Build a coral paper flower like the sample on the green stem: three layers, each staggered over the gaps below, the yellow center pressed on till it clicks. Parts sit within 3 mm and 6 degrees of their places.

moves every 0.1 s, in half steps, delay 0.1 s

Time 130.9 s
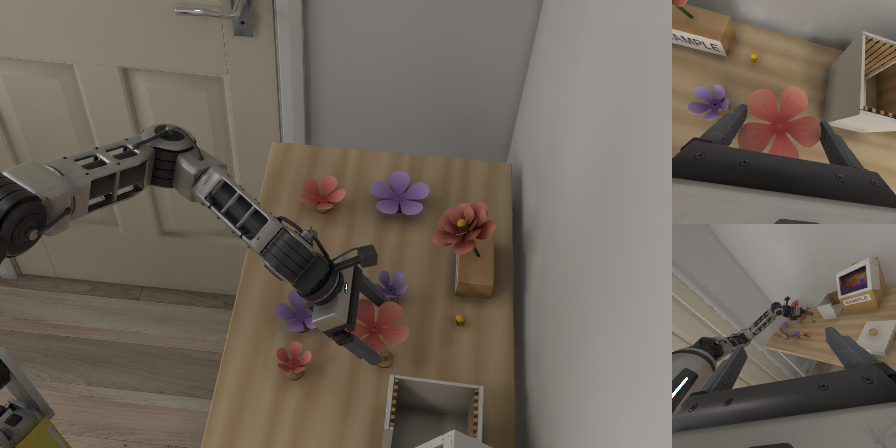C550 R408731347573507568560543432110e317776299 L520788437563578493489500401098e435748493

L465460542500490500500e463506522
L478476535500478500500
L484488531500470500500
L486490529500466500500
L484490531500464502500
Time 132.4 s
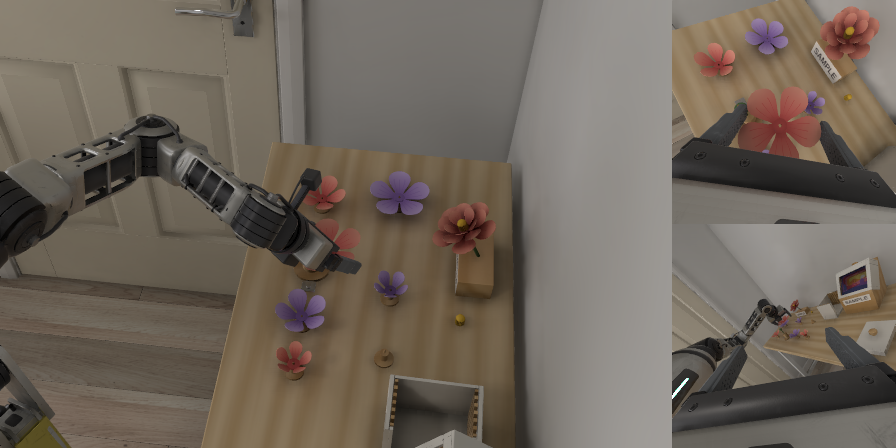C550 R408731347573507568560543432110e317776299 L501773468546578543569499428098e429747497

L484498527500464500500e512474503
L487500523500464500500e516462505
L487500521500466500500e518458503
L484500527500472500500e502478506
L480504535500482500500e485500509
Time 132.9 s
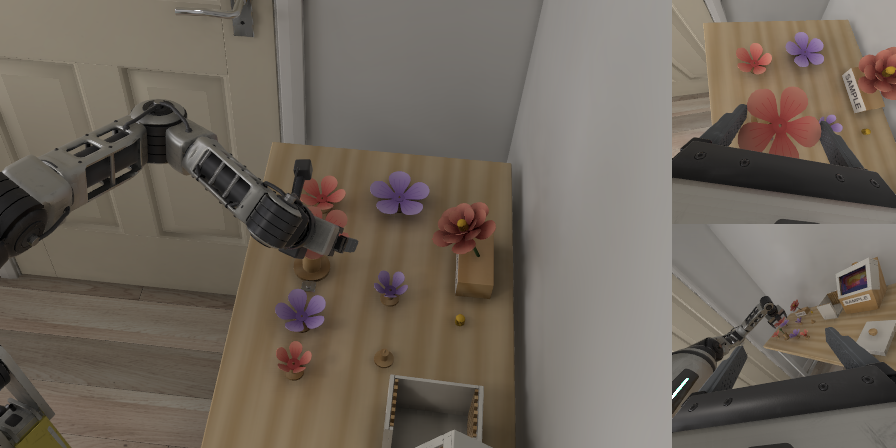C550 R408731347573507568559543432110e317777299 L497773475529578556589500454098e433739498

L482512535500490500500e475506514
L486516529
L493512518
hold
hold
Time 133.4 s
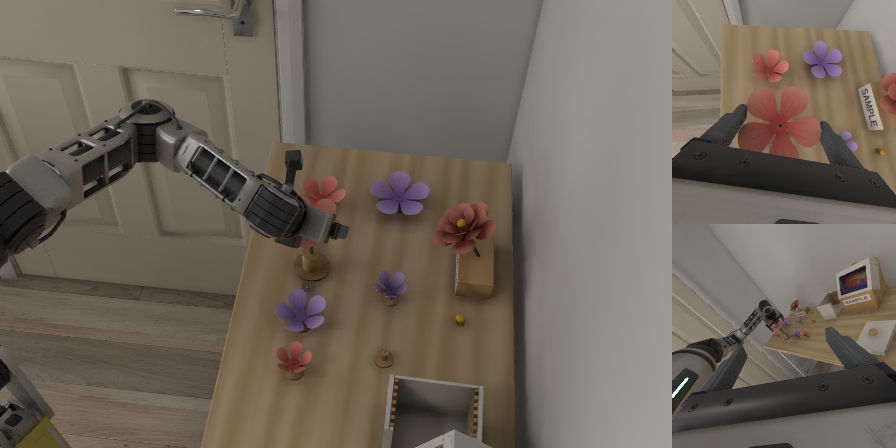C550 R408731347573507568560543432110e317776299 L494776483525578557592500460098e428742500

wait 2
L502502502
L506502504
L504504504
L502504502
L500510500
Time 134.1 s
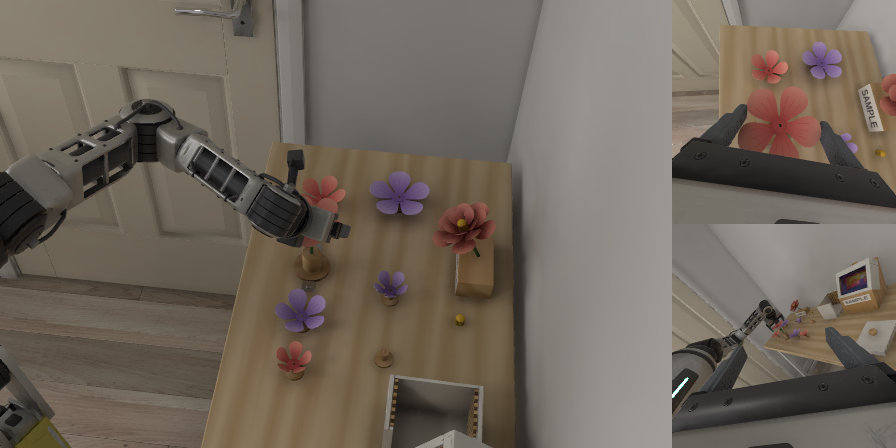C550 R408731347573507568559543432110e317776299 L494776483525578558592500460098e428742500

L500516500
L500524500
L500524500
L500518500
L500510500500500500512
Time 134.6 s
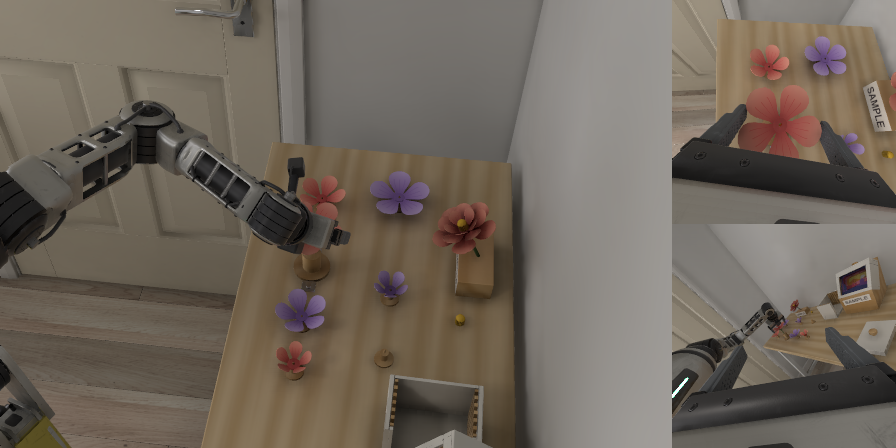C550 R408731347573507568559543432110e317776299 L494780483525578558592500460098e427742500

hold
hold
hold
hold
hold
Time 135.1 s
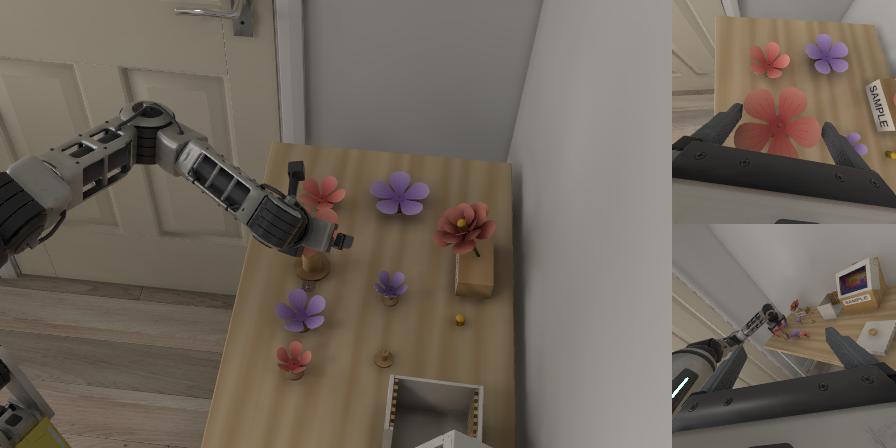C550 R408731347573507568559543432110e317776299 L494782483525578558592500460110e427743500

hold
hold
hold
hold
L500484500
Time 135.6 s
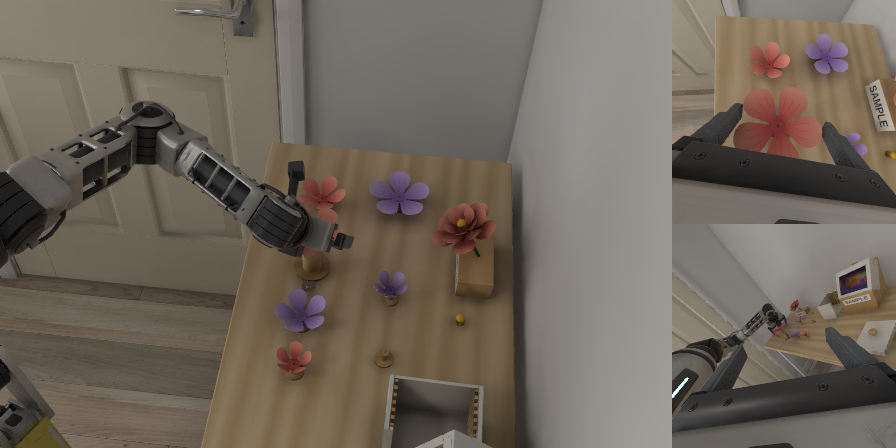C550 R408731347573507568559543432110e317776299 L494782483525578558592500460110e427743500

L500468500
L500458504
L501456512498502502500
L504476536492502503500
L506502562486502507500
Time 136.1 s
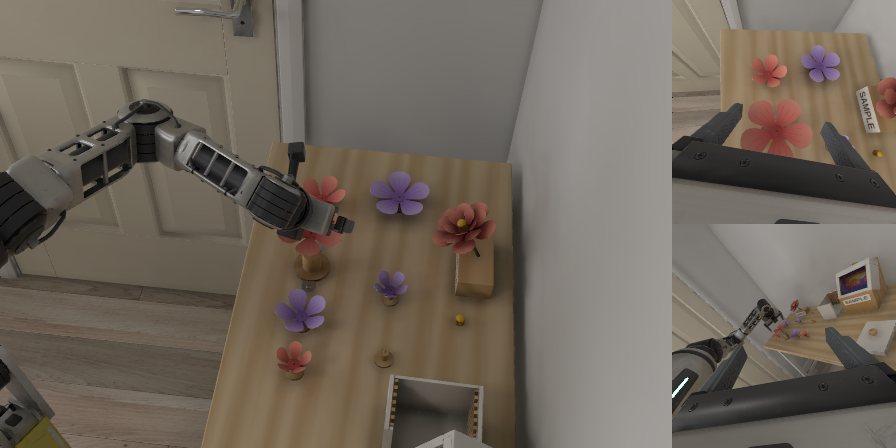C550 R408731347573507568560543432110e317776299 L495773485525579556591500459110e427742501

L509526581481502509500
L509536589477502511483
L507542587475502512500
L507544581475504510500
L508540569482504507500
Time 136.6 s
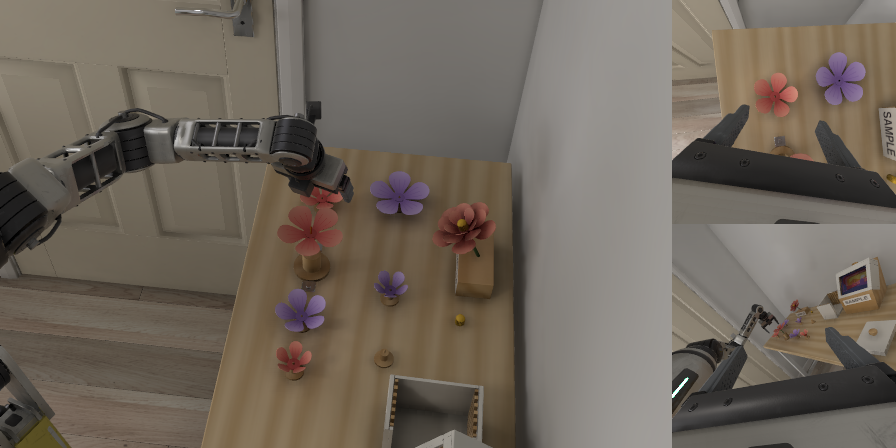C550 R408731347573507568560543432110e317776299 L497781508517591538591500458093e419750501

L507538555490502505500
L506534538496500502500
L505528522
L501518510
hold
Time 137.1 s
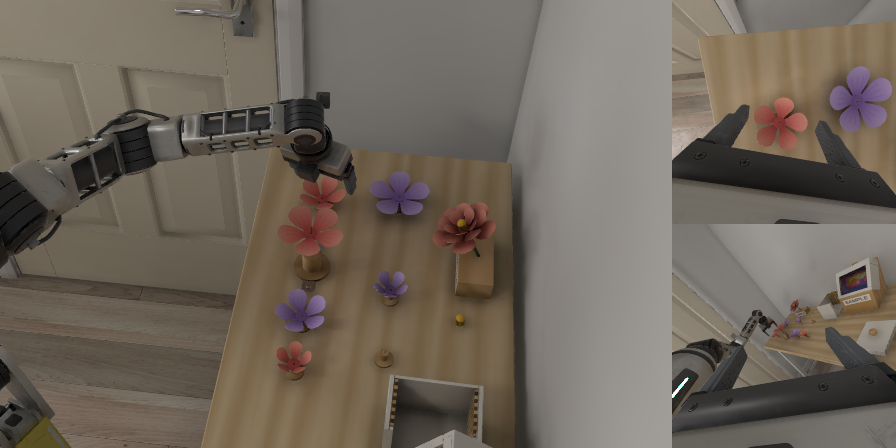C550 R408731347573507568559543432110e317776299 L498790519515594530590500456093e419751501

hold
hold
L500508504
L500518506
L500524504
L500522500500500500497
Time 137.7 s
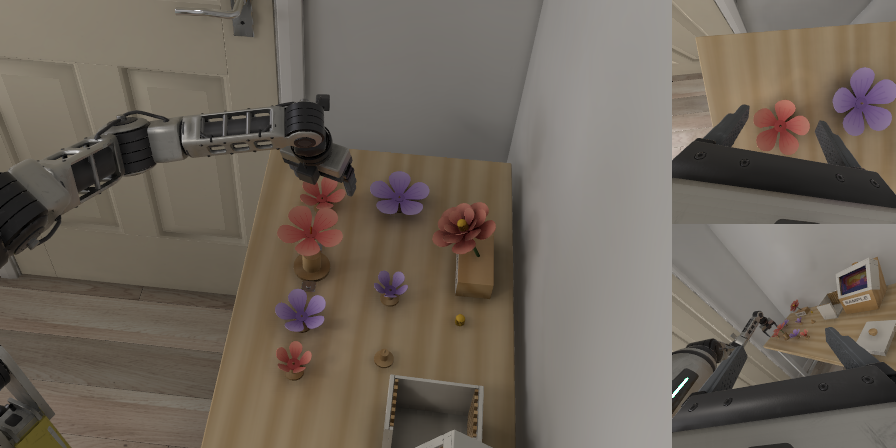C550 R408731347573507568560543432110e317776299 L498792520515594531590500456093e418751501

L500516500
L500508500
L500504500500500500497
hold
L500500500500500500497
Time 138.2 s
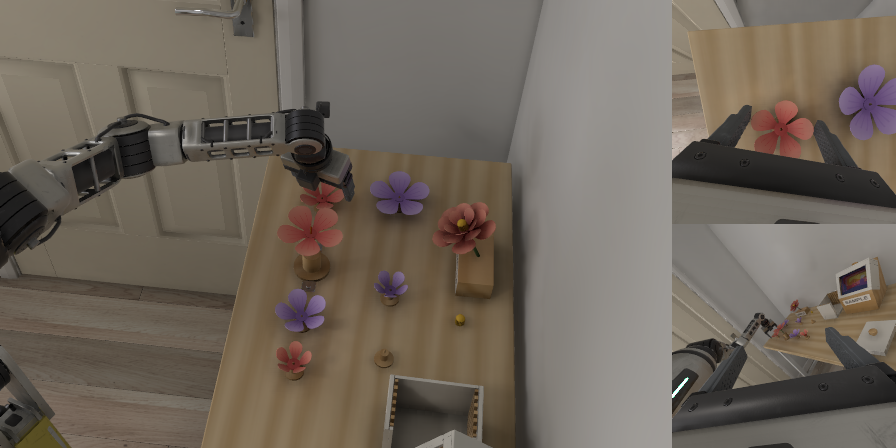C550 R408731347573507568559543432110e317776299 L498796520515594531590500456087e418752501

hold
L500500500500500500497
hold
hold
L500500500500500500497
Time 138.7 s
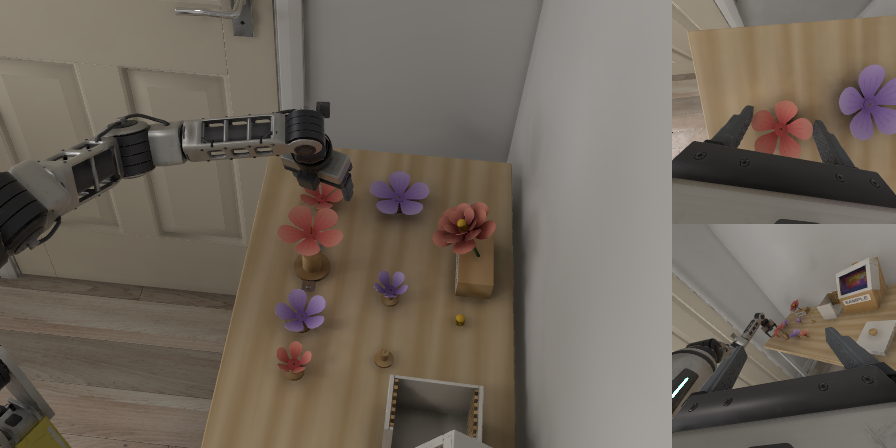C550 R408731347573507568559543432110e317776299 L498796520515594531590500456081e418752501

hold
hold
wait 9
L500484500
L500466498
L499442486
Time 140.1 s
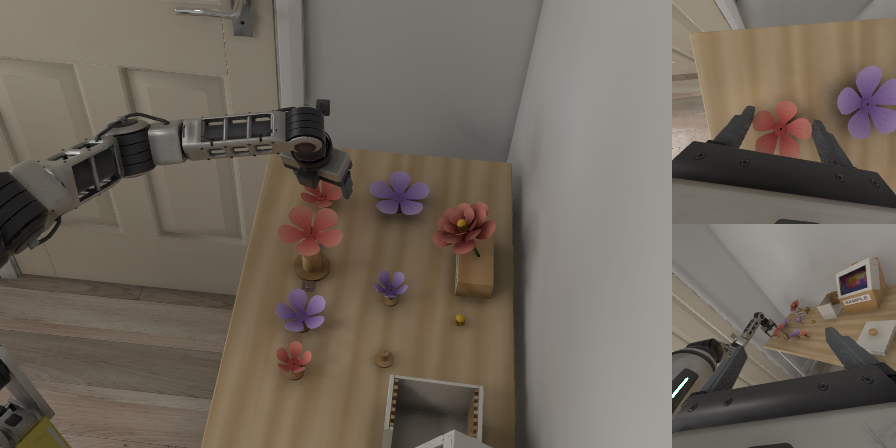C550 R408731347573507568559543432110e317776299 L498794520515594531590500456079e418752501

L498428474
L500440470500506500500
L500462472500514500500
L500476474500524500500
L500482472500532500500
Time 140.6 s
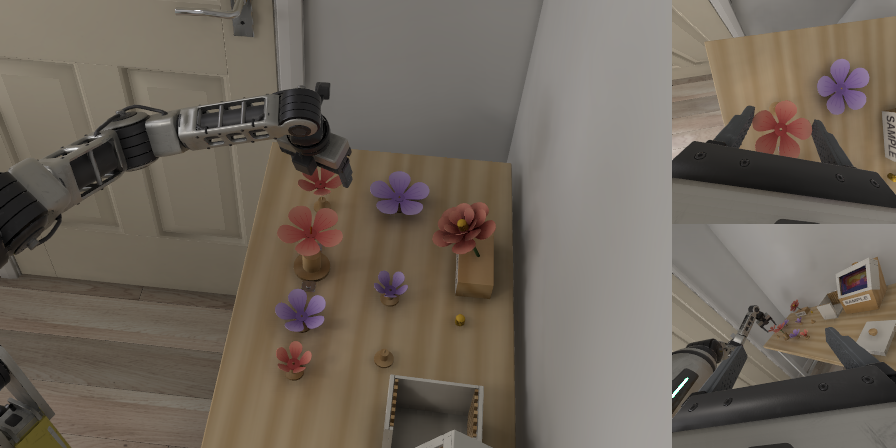C550 R408731347573507568559543432110e317776299 L498779513518594530586500450079e419749502

L500484468500534502500
L500484466500534502500
L498482460500536500500
L499484456500536500500
L499486456500534500500
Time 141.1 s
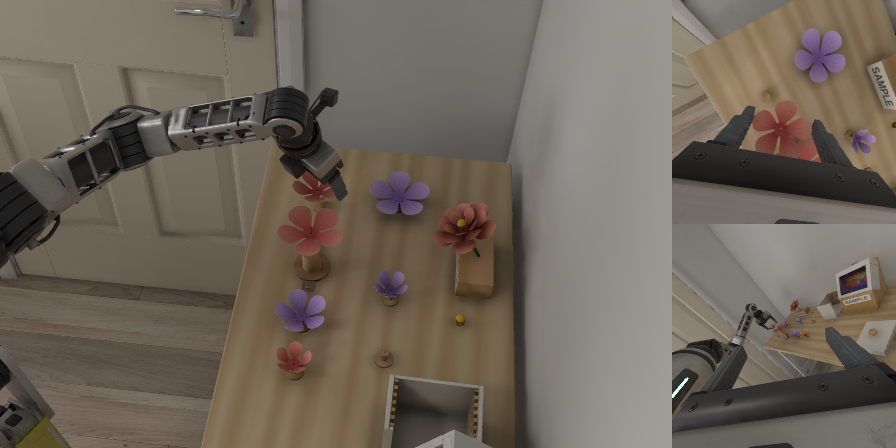C550 R408731347573507568559543432110e317776299 L497775505525594524568500427079e417749502

L501486456500534500500
L498488460498534500500
L498490464498536500500
L500494468500536500500
L500496470500532500500
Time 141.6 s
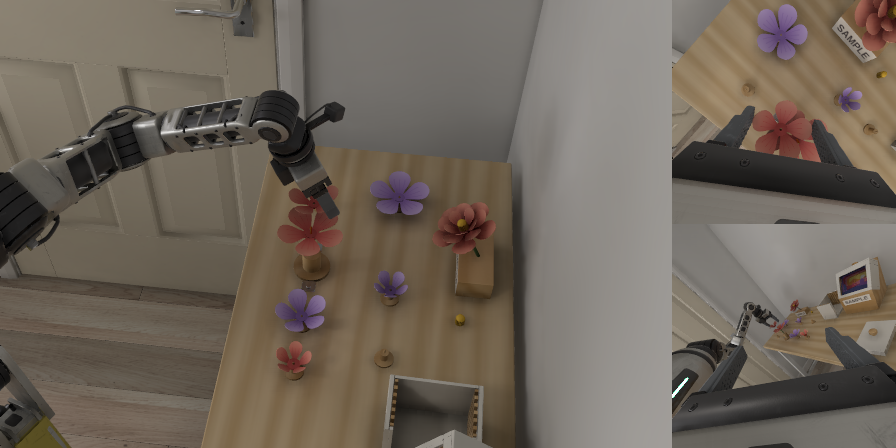C550 R408731347573507568560543432110e317776299 L497772493531594513540500408079e416750503

L498496468500524500500
L498498466500518500500
L498506468
L498512474
L499510486
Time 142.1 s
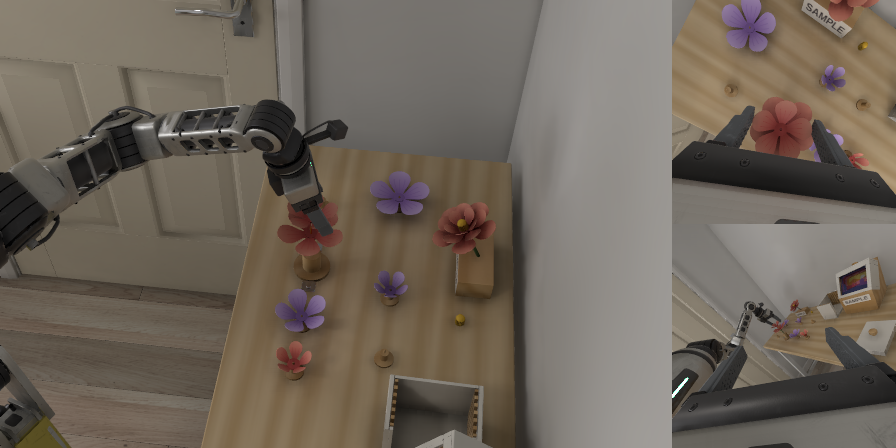C550 R408731347573507568559543432110e317776299 L497771484534594507520500402079e416750503

hold
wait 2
L498502500
L498506500500502500500
L498512500
L498516500
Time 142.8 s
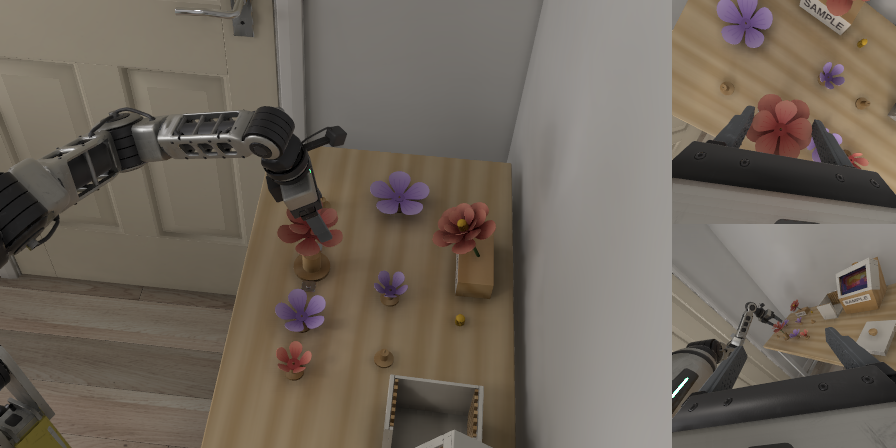C550 R408731347573507568559543432110e317776299 L496773483534594507519500402079e416750502

L500518500
L500518500
L500512500
L500508500500500500513
hold
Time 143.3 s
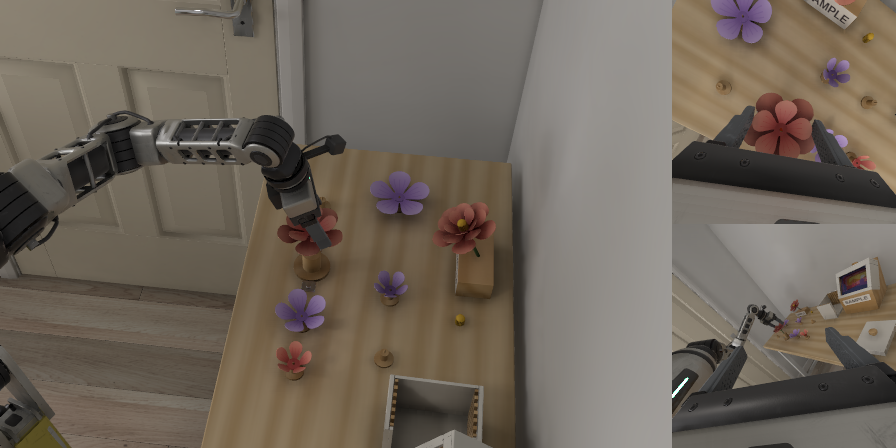C550 R408731347573507568559543432110e317776299 L496777482534594507519500402079e415752502

hold
hold
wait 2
L500482500
L500466498
L497462486
